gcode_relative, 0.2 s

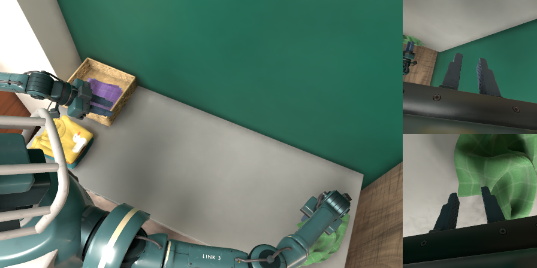R 389 -672 830, -1 -1 -100, -38 -92 1, 37. L 415 60 1022, 38 -65 -66, 86 50 0, 25. Base. Camera -15 -396 1911, 46 15 -88, 39 -92 5

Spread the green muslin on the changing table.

T1 G91 G1 X0.6 Y-0.6 Z0.4 A0.0 B0.0 C5.4 S36.6
